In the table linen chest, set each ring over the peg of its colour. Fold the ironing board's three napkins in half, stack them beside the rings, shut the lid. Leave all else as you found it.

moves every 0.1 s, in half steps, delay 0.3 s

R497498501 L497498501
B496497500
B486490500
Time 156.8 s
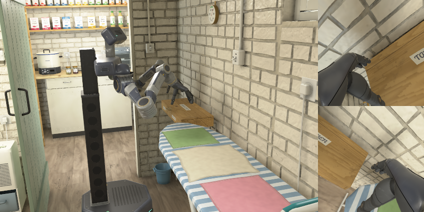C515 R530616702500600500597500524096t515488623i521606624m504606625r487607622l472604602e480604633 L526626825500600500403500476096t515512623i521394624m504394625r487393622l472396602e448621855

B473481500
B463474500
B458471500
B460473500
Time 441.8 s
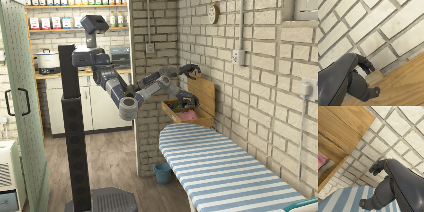C515 R541621684525596507594474523073t515503624i523591625m506590626r491540566l479539559e458599613 L563588782580557519445582487041t515483624i524427625m506427625r490460566l479461560e443619794

L482506498m500501500
L485506498i499500500m500500501
Li499500500
Lm500499500
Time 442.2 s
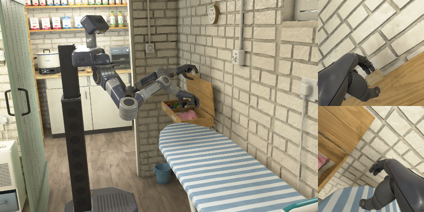C515 R541621684525596507594474523073t515503624i523591625m506590626r491540566l479539559e458599613 L558588781580557519445582487041t515483624i524426625m506427625r490460566l479461560e440621794

hold
Li500500501
hold
L498498503
L499494502i501501500m500501500
L505494503
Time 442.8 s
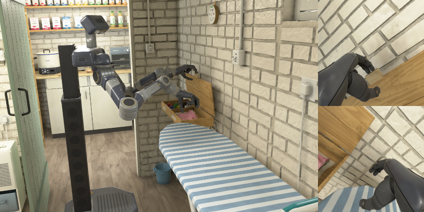C515 R541621684525596507594474523073t515503624i523591625m506590626r491540566l479539559e458599613 L557588780580557519444582487044t515482624i523424626m506424625r490460566l479461560e439622794

L511498505m500499500
L510504504498500503500i500499499
L505508503499500506500
L501514503
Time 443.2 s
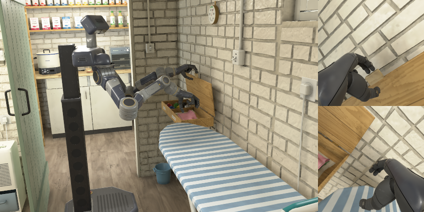C515 R541621684525597507594474523073t515503624i523591625m506590626r491540566l479539559e458599613 L558588781579558519444582487043t515483624i524425626m507425625r490460566l479461560e440621794

L496516502
L494510501
hold
L497500501
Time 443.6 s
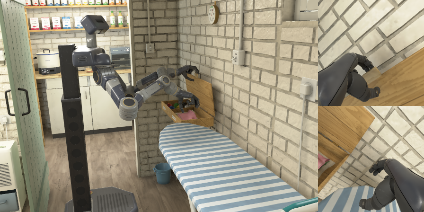C515 R541621684525596507594474523073t515503624i523591625m506590626r491540566l479539559e458599613 L560591781578560519442580486044t515483624i524424625m507424625r490460566l479461560e441620794

hold
hold
hold
hold
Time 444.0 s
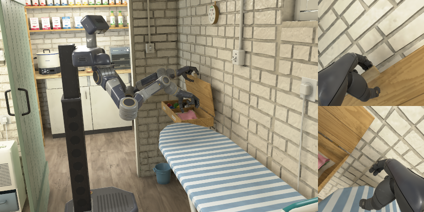C515 R541621684525596507594474523073t515503624i523591625m506590626r491540566l479539559e458599613 L559592781578560519442580486044t515483624i524424625m507424625r490460566l479461560e440621794

L494498501i500503500m500504500
L493498500i500504500m500505500
L493500500i500504500m500505500
L493500500i500504500m500505500
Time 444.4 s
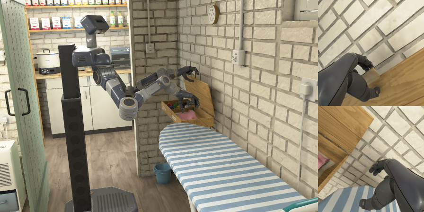C515 R541621684525596507594474523073t515503624i523591625m506590626r491540566l479539559e458599613 L559592781578560519442580486044t515483624i524424625m507424625r490460566l479461560e440621794

L491498499i500504500m500505500
L488498500i500504500m500505500
L487498499i500504500m500505500
L487500499499500502500i500504500m500505500
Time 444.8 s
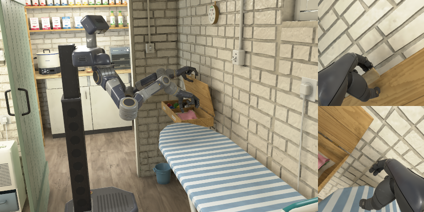C515 R541621684525596507594474523073t515503624i523591625m506590626r491540566l479539559e458599613 L558592781578560519442580486038t515483624i524429625m507430625r490460566l479461560e440622794

L485502498i500504500m500505500
L482502496i500504500m500505500
L477502495i500504500m500505500
L473502495i500504500m500505500e486510503
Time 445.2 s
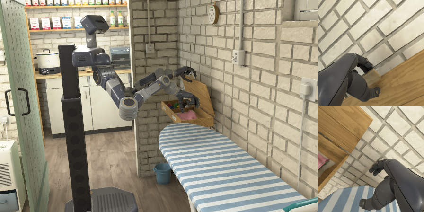C515 R541621684525596507594474523073t515503624i523591625m506590626r491540566l479539559e458599613 L556592780577561519441580486033t515483624i524434625m507437625r490460566l479461560e438623794

L470506495i500504500m500505500e482512503
L465506495i500504500m500505500
L462510493i500504500m500505500
L459512491i500504500m500504500
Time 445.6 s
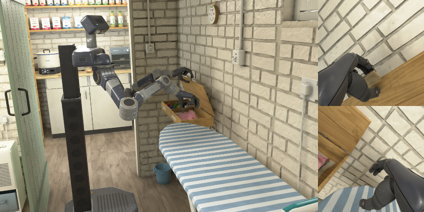C515 R541621684525597507594474523073t515503624i523591625m506590626r491540566l479539559e458599613 L551593779577561519441580486027t515483624i524439625m507443625r490460566l479461560e435625794

L454516490i500504500m500503500
L451520491499500502500i500504500
L453522492i500505500
L454524490t500494500i499500500m500501500
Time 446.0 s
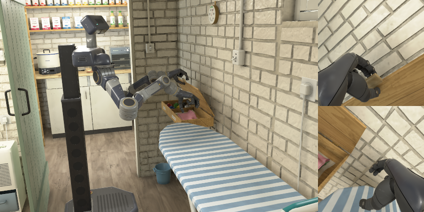C515 R541621684525596507594474523073t515503624i523591625m506590626r491540566l479539559e458599613 L542596777577561519441580486023t515484624i524444625m507448625r490460566l479461560e429629792

L454528490t500489499i499501499m499503498r500500499l500500499
L456532491501500498500t501485498i499502498m499505497r500500497l500500497
L458534492501500494500t501486497l501500497
L459536491502500489500t501488498i499504499m500505499r500500497
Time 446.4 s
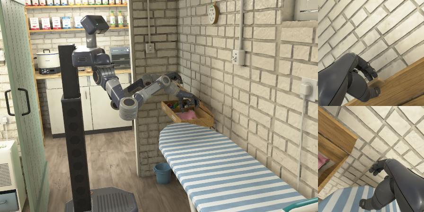C515 R541621684525597507594474523073t515503624i523591625m506590626r491540566l479539559e458599613 L532601774577561518440579486019t515483625i524447625m506450625r490460566l479461560e419635788

L460540492503500488500t500491499r500500497l501499497
L462542493504498486500i500503500m500507498
L465542495504498486500t500490498i500504500m499508497r500500497l500500498
L468544494503500488500t500489498i500504500m499508496r500500497l500500498
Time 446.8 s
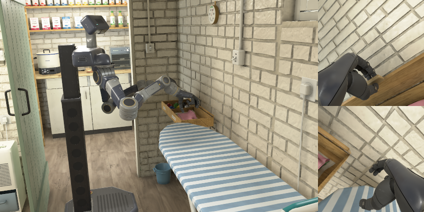C515 R541621684525597507594474523073t515503624i523591625m506590626r491540566l479539559e458599613 L524609772580557519445582487006t516473623i523451623m506452625r490460563l479461557e404640780

L470544495502500489500t500488497i499504499m498507496l500500498
L474542496502500489500t501487497i499503499r500499498l500499498
L477540495503500488500
L476540497502500489500
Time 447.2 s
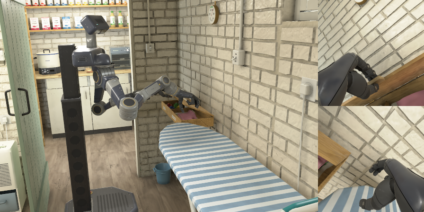C515 R541621684525597507594474523073t515503624i523591625m506590626r491540566l479539559e458599613 L517619771585548521453588489006t516474625i523453624m508454625r490460559l479460553e388641770

L479540496502500489500r499499499l500499499
L480538497502500489500
L483532497502500489500
L487528499501500491500r500499499
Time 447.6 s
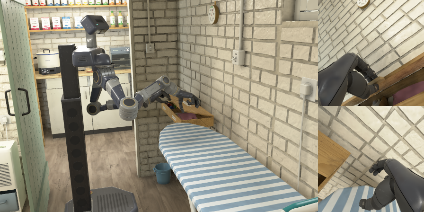C515 R541621684525597507594474523073t515503624i523591625m506590626r491540566l479539559e458599613 L513629770588541522460591490006t515474625i523453624m505454625r491459558l479459552e380639766

L488524500500500493500
L489520498501500494500
L491516499501500494500
L491512499500500496500
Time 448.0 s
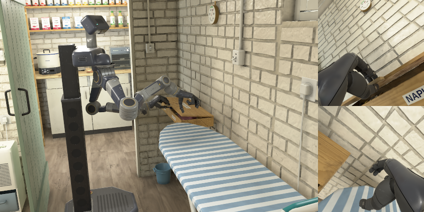C515 R541621684525597507594474523073t515503624i523591625m506590626r491540566l479539559e458599613 L511637769591535522466594492006t515474625i523453624m505454625r490458557l478459551e378639767

L493506500
hold
hold
L493498500t500487497m500508495r500499499
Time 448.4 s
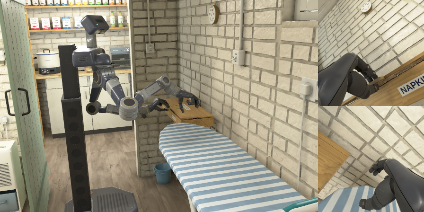C515 R541621684525597507594474523073t515503624i523591625m506590626r491540566l479539559e458599613 L510641769592531522469595493006t515474625i523453625m505453625r490458556l478459551e379639768

L493500500
L493500500
L494500499
L494502499
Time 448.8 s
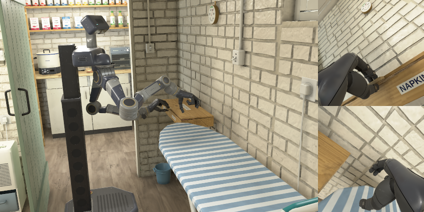C515 R541621684525597507594474523073t515503624i523591625m506590626r491540566l479539559e458599613 L510642769592531522469595493006t516475625i523453625m507454625r490458556l478459551e379639768

L494502499
L493500500
L494502499500500500500
L494504499t501487497i499503499m497510494
